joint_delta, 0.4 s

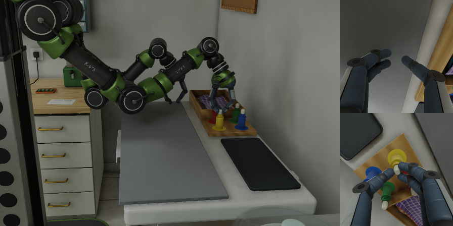R joints -19 40 83 -29 -93 -140, 689 -67 101, 0 0 -100, -87 50 0, 5, tips 0 -12 146, 12 12 147, -12 9 146. L joints -15 14 123 -10 -97 -169, 531 122 80, 0 0 -100, 100 1 0, 19, tips 0 18 145, 12 -17 146, -12 -17 146. Torso joints 547. Base. Camera 342 -1245 513, 12 93 -34, 99 -12 2

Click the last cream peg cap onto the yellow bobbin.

R500502501500498499498t500500500i500500500m500500500 L500500503500497499510t500506501i500494501m500494501 B500500500
